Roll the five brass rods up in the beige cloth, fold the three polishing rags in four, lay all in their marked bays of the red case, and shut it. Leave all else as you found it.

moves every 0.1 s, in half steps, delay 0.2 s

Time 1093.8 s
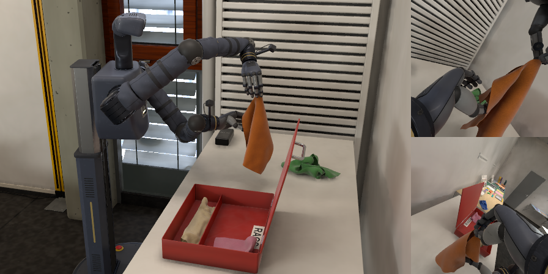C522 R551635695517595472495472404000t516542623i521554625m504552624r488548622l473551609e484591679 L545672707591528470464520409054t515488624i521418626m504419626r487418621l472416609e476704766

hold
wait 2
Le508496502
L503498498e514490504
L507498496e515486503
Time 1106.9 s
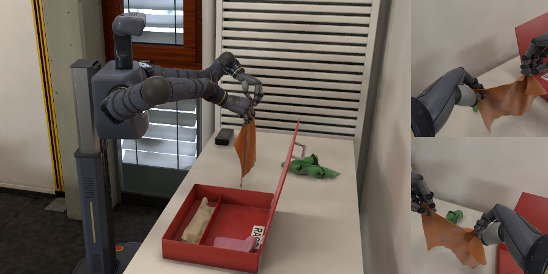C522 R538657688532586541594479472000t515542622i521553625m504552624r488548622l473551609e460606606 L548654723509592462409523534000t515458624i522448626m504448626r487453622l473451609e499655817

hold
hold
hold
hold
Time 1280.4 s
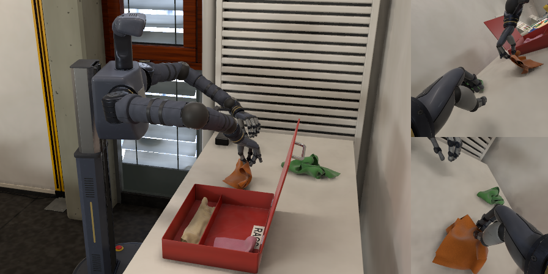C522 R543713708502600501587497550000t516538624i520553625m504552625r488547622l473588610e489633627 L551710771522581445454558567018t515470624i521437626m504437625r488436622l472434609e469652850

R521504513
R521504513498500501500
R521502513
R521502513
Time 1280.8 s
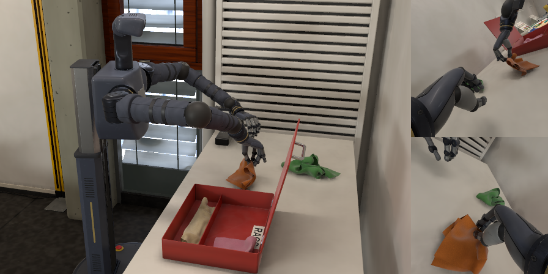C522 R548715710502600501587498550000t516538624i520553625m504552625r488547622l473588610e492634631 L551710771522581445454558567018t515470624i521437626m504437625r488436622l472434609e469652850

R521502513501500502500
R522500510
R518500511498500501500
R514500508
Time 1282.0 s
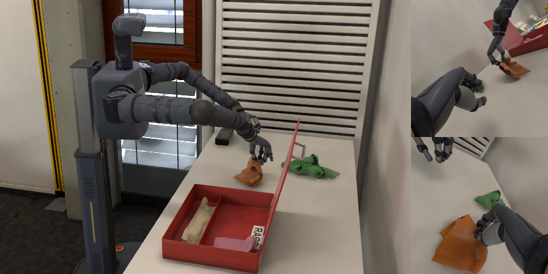C522 R555715714500600500587500550000t516538624i520553625m504552625r488547622l473588610e495635639 L551710771522581445454558567018t515470624i521437626m504437625r488436622l472434609e469652850

R516508512
R520510511
R519512510
R518512511
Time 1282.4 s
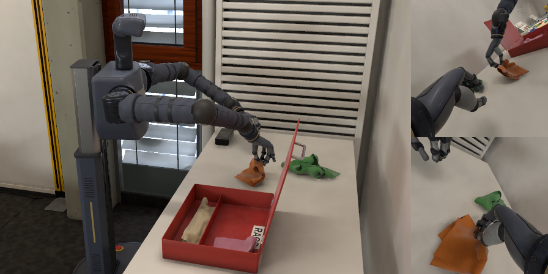C522 R559717716500600500587500550000t516538624i520553625m504552625r488547622l473588610e497636642 L551710771522581445454558567018t515470624i521437626m504437625r488436622l472434609e469652850

R515514510
R515516510
R516514507
R516514507
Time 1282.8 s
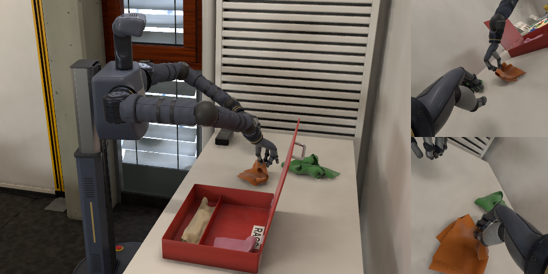C522 R562720719500600500587500550000t516538624i520553625m504552625r488547622l473588610e498639646 L551710771522581445454558567018t515470624i521437626m504437625r488436622l472434609e469652850

R514516508
R514518508
R514518508
R512520509
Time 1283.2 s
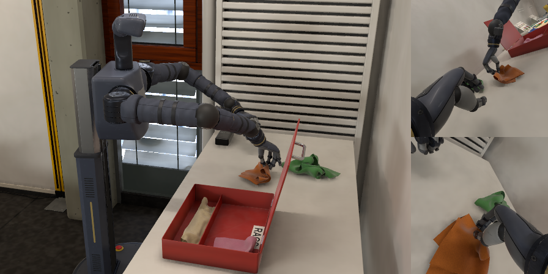C522 R566724720500600500587500550000t516538624i520553625m504552625r488547622l473588610e499642650 L551710771522581445454558567018t515470624i521437626m504437625r488436622l472434609e469652850

R511518507
R509516504
R508512502
R504506502
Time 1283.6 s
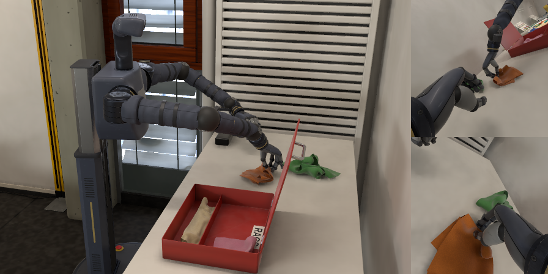C522 R569728722500600500587500550000t516538624i520553625m504552625r488547622l473588610e500646654 L551710771522581445454558567018t515470624i521437626m504437625r488436622l472434609e469652850

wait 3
Rm501494498
Rt501514495i501492497m501498499r500503500l499496501
Rt500503499i501502499m500504500r499509500l499488502
Rt499495501i501508500m500509500r500510500l501481500
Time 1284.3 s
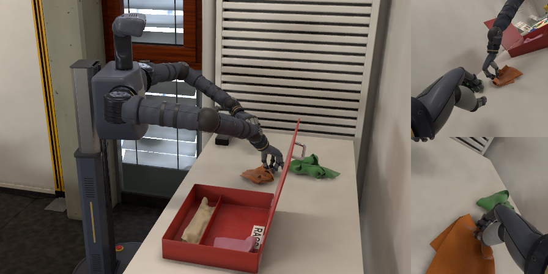C522 R569729723500600500587500550000t516538624i520553625m504552625r488547622l473588610e500648655 L551710771522581445454558567018t515470624i521437626m504437625r488436622l472434609e469652850

Rt499493501i500509500m500509500r499511500l501483498
Rt499492501i500508500r500507500l502489498
Rt500496500i500503500m500502500r500505500l499500499
Rt500499500l499499499
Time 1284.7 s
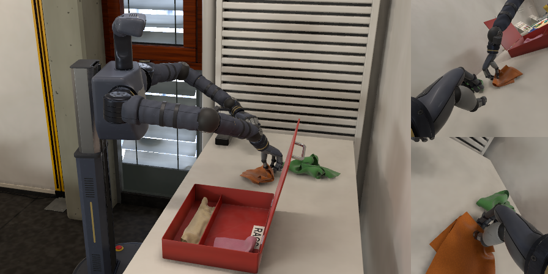C522 R569729723500600500587500550010t515535624i521559625m504560625r487557622l473568611e500648655 L551710771522581445454558567018t515470624i521437626m504437625r488436622l472434609e469652850

Ri500499500
hold
hold
hold
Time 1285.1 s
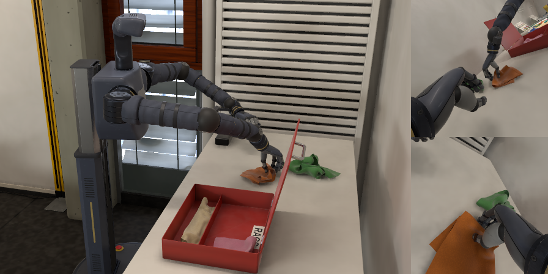C522 R569729723500600500587500550016t515531624i521562625m504562625r487562622l472564609e500648655 L551710771522581445454558567018t515470624i521437626m504437625r488436622l472434609e469652850

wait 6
R500498500
R503498501
R504496502e501496506
Re501492506
R501498502
hold
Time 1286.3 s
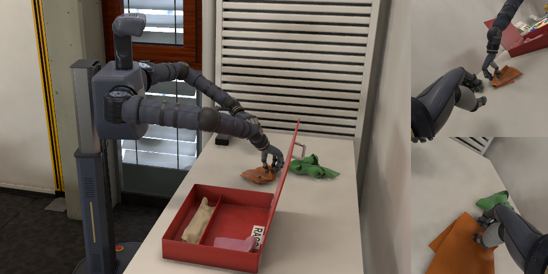C522 R570729723500600500587500550016t515531624i521562625m504562625r487562622l472564609e500647656 L551710771522581445454558567018t515470624i521437626m504437625r488436622l472434609e469652850

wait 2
Rt500505500i500496500m500496500r500495500l501495500
R499498498
Rt500505500i500495500m500496500
Rt501508498i500496499r500496500l500496500
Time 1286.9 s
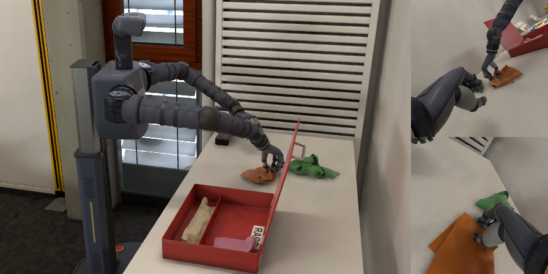C522 R570729723500600500587500550012t515533625i521560625m504560625r487560622l472562609e500647657 L551710771522581445454558567018t515470624i521437626m504437625r488436622l472434609e469652850

R500500500t502524490i499488495m500494497r500496500l500496500
Rt504535482i499482492m501490495r500496500l500496500
Rt503526487i499486494m500492497
Rt503524489i499487495m500493498
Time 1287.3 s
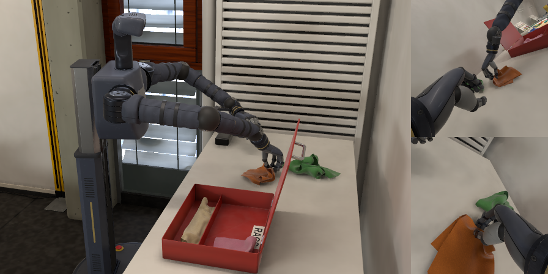C522 R570728723500600500587500550000t516541623i521556624m504557624r487555622l473556609e500647656 L551710771522581445454558567018t515470624i521437626m504437625r488436622l472434609e469652850

Rt502522490i499488496m500494498
Rt502519492i499489496r500498499l500499500
Rt501515494i500491497m501495498
Rt500510496i499493498m500496499l500499500
Rt500507498i500495499m500497500
Rt500512496i499493498m500496499
Rt502520492i499489496m500494498r500499500l500499500
Rt502521491i499488495m501494497r500498500
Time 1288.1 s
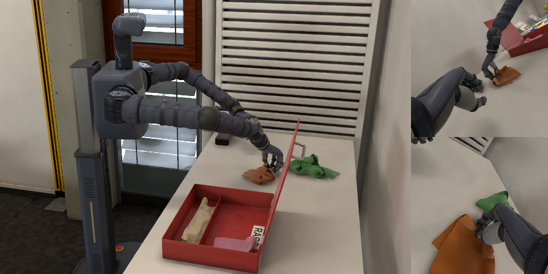C522 R570728723500600500587500550000t516540624i521555625m504556625r487552621l473554609e500647656 L551710771522581445454558567018t515470624i521437626m504437625r488436622l472434609e469652850

Rt502521491l500499500
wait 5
R496492498
R494484497
R492474493502500499500
R487468494502500496500
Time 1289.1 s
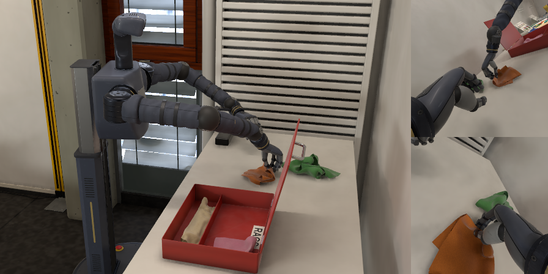C522 R569727723500600500587500550000t516541624i520555625m505556625r487551622l472552609e500646656 L551710771522581445454558567018t515470624i521437626m504437625r488436622l472434609e469652850

R486466492m500493497
R485466490502500499500
R485466490502500499500
R483466491501500497500
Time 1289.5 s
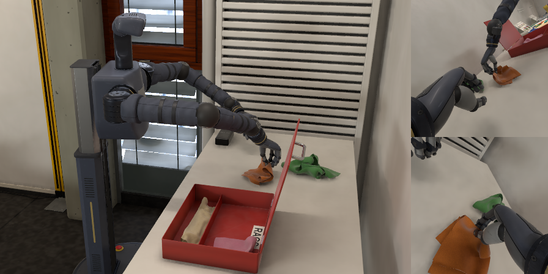C522 R567721721502600501587497550000t516541624i520555625m505556625r487551622l472552609e499642651 L551710771522581445454558567018t515470624i521437626m504437625r488436622l472434609e469652850

R483468491501500497500e493470479
R482468489
R480470489502500499500
R480470489
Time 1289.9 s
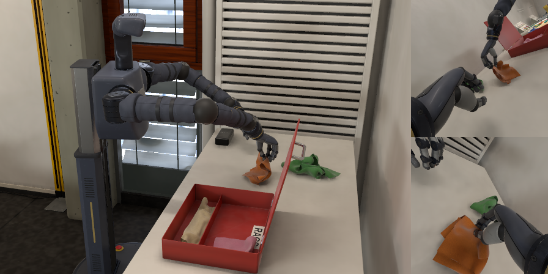C522 R564713719505600502586495550000t516541624i520555625m504556625r487551622l472552609e498636646 L551710771522581445454558567018t515470624i521437626m504437625r488436622l472434609e469652850

R481470488501500497500
R480470489502500496500
R478470490
R480470489502500499500
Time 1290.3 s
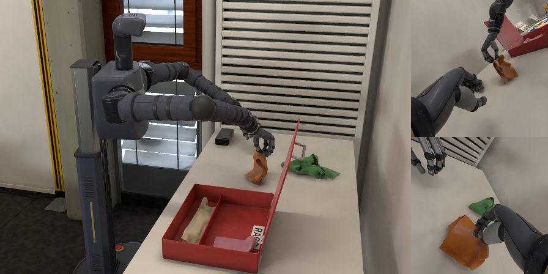C522 R559707717506600503586493550000t516541624i520555625m504556625r487551622l472552609e495631640 L551710771522581445454558567018t515470624i521437626m504437625r488436622l472434609e469652850

R480472489
R479474487502500499500
R476474486501500497500e484476477
R477474488e486480480
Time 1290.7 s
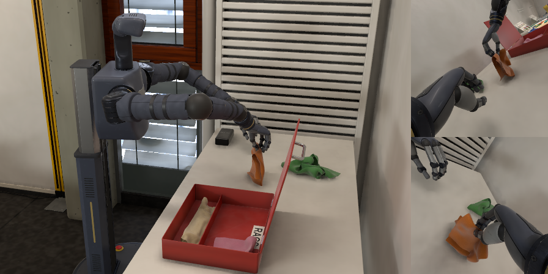C522 R555700714508600504586491550000t516541624i520555625m504556625r487551622l472552609e493628634 L551710771522581445454558567018t515470624i521437626m504437625r488436622l472434609e469652850

R482478489e487486482
R486486492e491490489
R493492495502500499500
hold
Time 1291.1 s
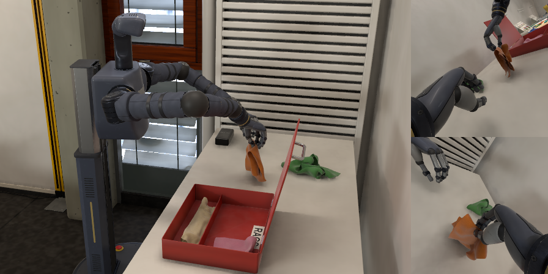C522 R550695712509599505586490550000t516541624i520555625m504556625r487551622l472552609e489624630 L551710771522581445454558567018t515470624i521437626m504437625r488436622l472434609e469652850

R500502500
hold
hold
hold
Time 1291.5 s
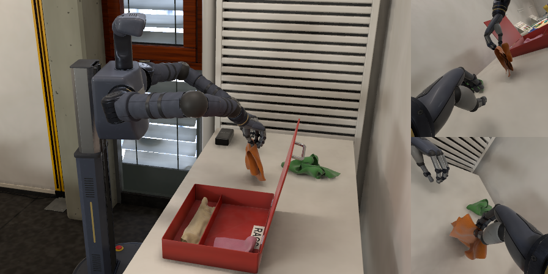C522 R550695711510599505586489550000t516541624i520555625m504556625r487551622l472552609e489624628 L551710771522581445454558567018t515470624i521437626m504437625r488436622l472434609e469652850

hold
hold
hold
hold
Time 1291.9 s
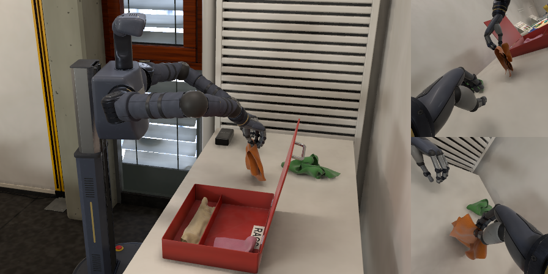C522 R550695711509599505586489550000t516541624i520555625m504556625r487551622l472552609e489624628 L551710771522581445454558567018t515470624i521437626m504437625r488436622l472434609e469652850

hold
hold
hold
R495488496500502500500
R487474489500506500500
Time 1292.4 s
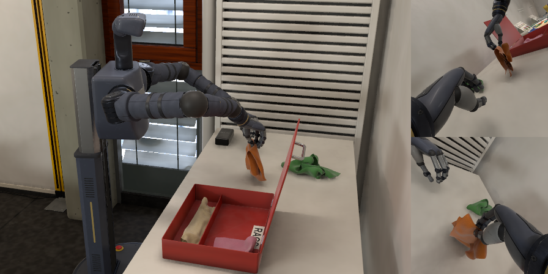C522 R550695711509599505586489550000t516541624i520555625m504556625r487551622l472552609e489624628 L551710771522581445454558567018t515470624i521437626m504437625r488436622l472434609e469652850

R480462481500510500500
R474454475500512500500
R471454470498514501500
R470458469498514501500e473470476
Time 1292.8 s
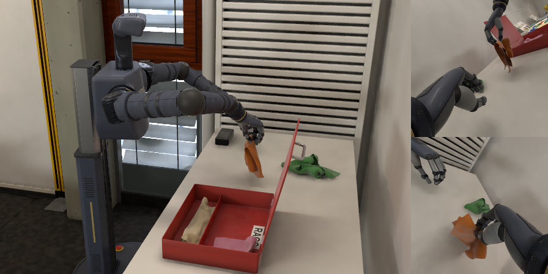C522 R547689708510599505589489545000t516541624i520555625m504556625r487551622l472552609e486621626 L551710771522581445454558567018t515470624i521437626m504437625r488436622l472434609e469652850

R470468469500514500500e472474475
R468478465501514502500
R468486461499514505500
R466488457498516508500
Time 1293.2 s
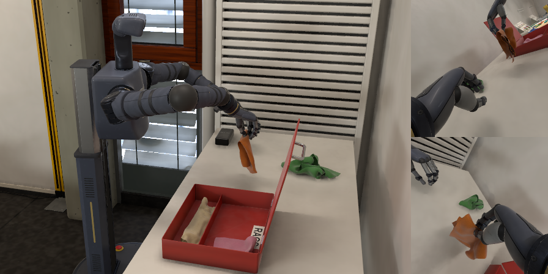C522 R540681701510599504593489535000t516541624i520555625m504556625r487551622l472552609e480616620 L551710771522581445454558567018t515470624i521437626m504437625r488436622l472434609e469652850

R463490455498518508500
R461492451500518507500
R459494448500518507500e460494466
R457494444498518508500e458492467
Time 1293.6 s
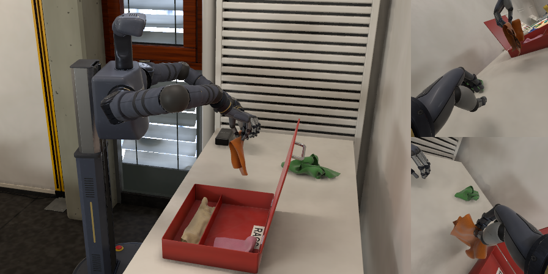C522 R532678692506600502597494523000t516541624i520555625m504556625r487551622l472552609e474614613 L551710771522581445454558567018t515470624i521437626m504437625r488436622l472434609e469652850

R457494444498518508500e455498466
R458494443498518508500
R460496442498518508500
R461496444498518508500
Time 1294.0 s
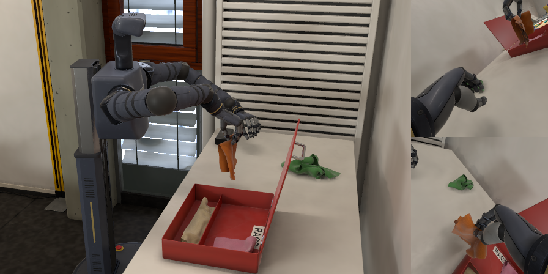C522 R522677679501600501600499509000t516541624i520555625m504556625r487551622l472552609e464613605 L551710771522581445454558567018t515470624i521437626m504437625r488436622l472434609e469652850

R462498446498518508500
R465500446500518507500
R467500447500514509500
R469500446500512509500e448518474
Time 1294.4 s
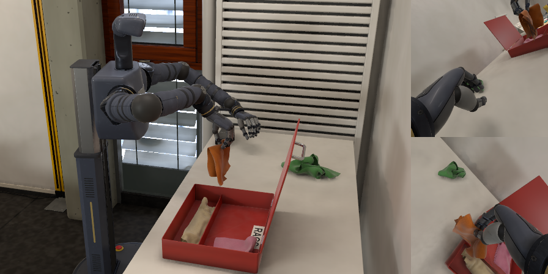C522 R513676667495600500600505495000t516541624i520555625m504556625r487551622l472552609e453617598 L551710771522581445454558567018t515470624i521437626m504437625r488436622l472434609e469652850

R470500443500512509500
R468504444500510509500
R471504445500510509500
R473506449500510509500
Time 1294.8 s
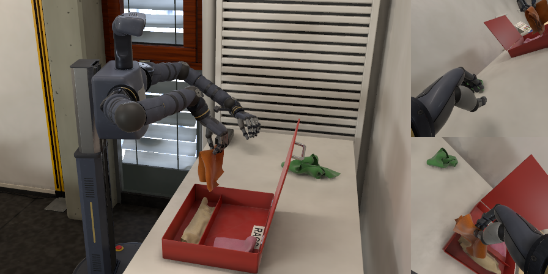C522 R506676655489599502598511486000t516541624i520555625m504556625r487551622l472552609e441622591 L551710771522581445454558567018t515470624i521437626m504437625r488436622l472434609e469652850

R477506456500510509500
R481508463500510509500
R487510473500508507500
R493516483500506507500
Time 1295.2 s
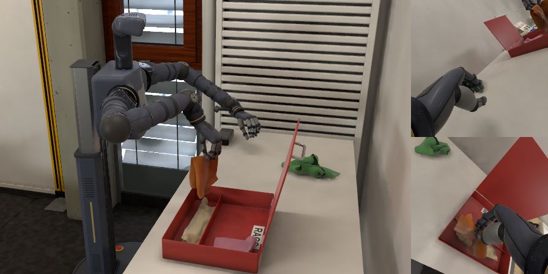C522 R500678644483598505596518478000t516541624i520555625m504556625r487551622l472552609e430629588 L551710771522581445454558567018t515470624i521437626m504437625r488436622l472434609e469652850

R497528490
R496538493500502504500
R497542495
R500542496501500502500
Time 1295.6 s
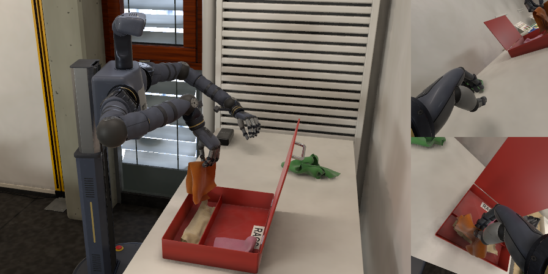C522 R498683641478598505594522475000t516541624i520555625m504556625r487551622l472552609e428632587 L551710771522581445454558567018t515470624i521437626m504437625r488436622l472434609e469652850

R502538496501500502500
R506532499
R511530499
R514528497
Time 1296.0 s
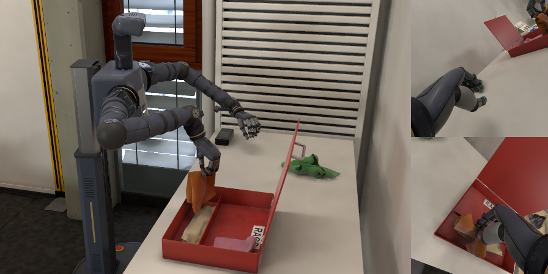C522 R499692640477597506594524475000t516541624i520555625m504556625r487551622l472552609e427634587 L551710771522581445454558567018t515470624i521437626m504437625r488436622l472434609e469652850

R518524495
R518520495
R520518495499500498500
R525518495
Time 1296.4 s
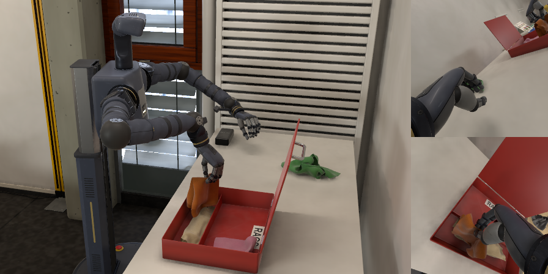C522 R502697639476597506594524475000t516541624i520555625m504556625r487551622l472552609e430634587 L551710771522581445454558567018t515470624i521437626m504437625r488436622l472434609e469652850

R527514494500500496500
R527510491
R527508491498500497500
R528506493497500495500
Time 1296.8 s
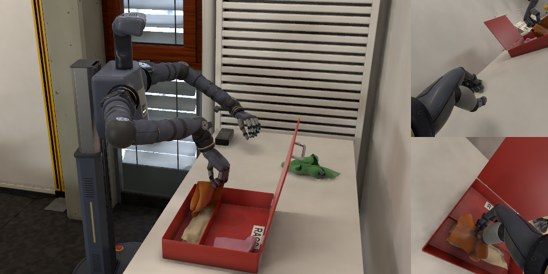C522 R507701637478597506594522475000t516541624i520555625m504556625r487551622l472552609e434633588 L551710771522581445454558567018t515470624i521437626m504437625r488436622l472434609e469652850

R528506493499500494500
R528506493500500496500
R528506493500500496500
R528506493499500494500
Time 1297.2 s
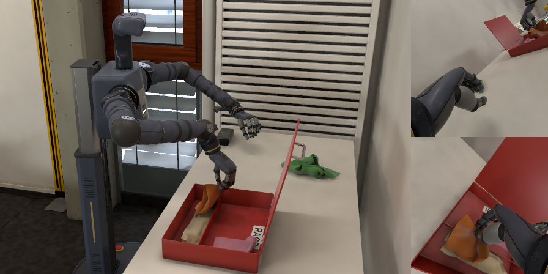C522 R514703636481598504595519475000t516541624i520555625m504556625r487551622l472552609e438633589 L551710771522581445454558567018t515470624i521437626m504437625r488436622l472434609e469652850

R526508492499500494500
R526510492499500494500
R526512492499500494500
R526512492499500494500
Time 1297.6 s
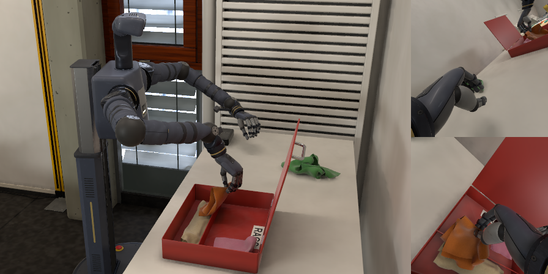C522 R520704634485599504595515475000t516541624i520555625m504556625r487551622l472552609e441633590 L551710771522581445454558567018t515470624i521437626m504437625r488436622l472434609e469652850

R520510495499500494500
R514508497
R506504499499500498500
hold
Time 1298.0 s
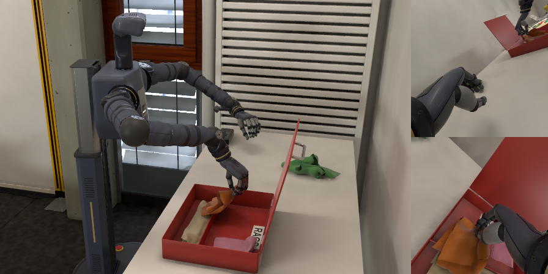C522 R525707633489599503596511475000t516541624i520555625m504556625r487551622l472552609e444633591 L551710771522581445454558567018t515470624i521437626m504437625r488436622l472434609e469652850

hold
hold
R497490499500500496500 L499498498499496503500t500504500i500496499m500496500r500496500l500496500
R496478500498500492500 L496494498497492506500t500511500i500489499m500489500r500489500l500489500
R492464502497500490500 L494488497492486509500m500489500
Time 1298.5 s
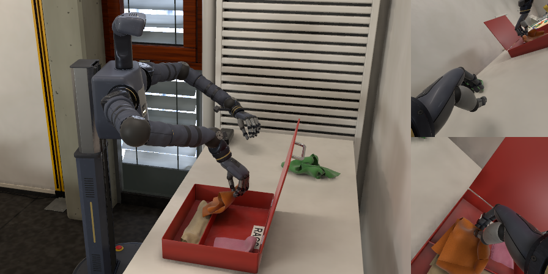C522 R526707632490599502596511475000t516541624i520555625m504556625r487551622l472552609e445633591 L551710771522581445454558567018t515470624i521437626m504437625r488436622l472434609e469652850

R490454503497500486500 L492486493491482512500
R489452504497500486500 L491486492490482515500
R490452503497498486500 L492484491489482513500
R493452504498494488500 L492486491486482512500
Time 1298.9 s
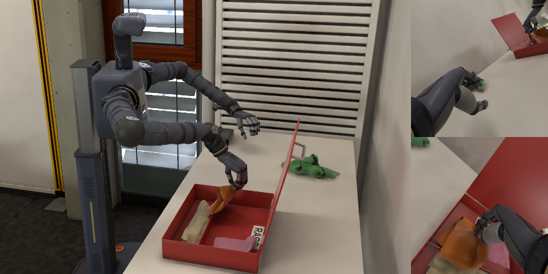C522 R525700633498600500597502475000t516541624i520555625m504556625r487551622l472552609e440633589 L549708770521580443443557559038t515480624i521427625m504426625r488426622l472424610e467652852

R493452508498490492500 L491486489486482512500
R493450516498490492500 L490486487486482512500
R496450521500490491500 L489486485485484513500
R498452524500488491500 L489488485485484513500
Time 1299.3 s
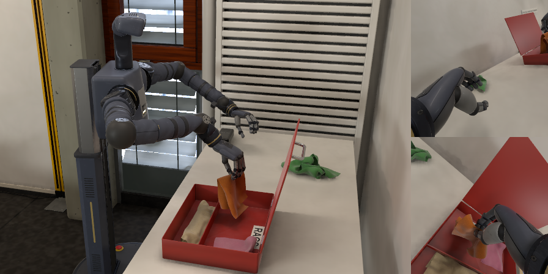C522 R523689634507600498597493479000t516541624i520555625m504556625r487551622l472552609e434634588 L548705768521576439430556545040t515481624i521426625m504425625r488425622l472423609e463653853

R501456525498488492500 L489488485486482512500
R502460529498488492500 L489488485486482512500
R505466529500486493500 L491486484485484511500
R509470532501482495500 L491486484484484509500
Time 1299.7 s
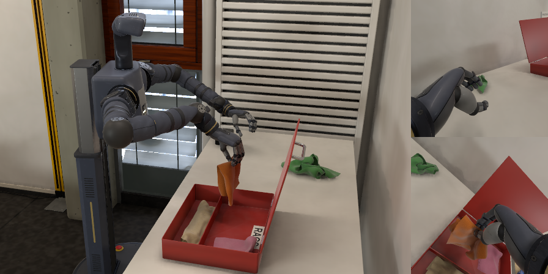C522 R523679639514599498598486487000t516541624i520555625m504556625r487551622l472552609e432633588 L545701764522571434420552529040t515481624i521426625m504425625r488425622l472423609e459658855

R512474537501478497500 L492488486483484507500
R516476544499476498500 L493488488483484507500
R520476551499476498500e535474512 L496488489483484507500
R523478556502478499500e538470515 L496488489484484504500
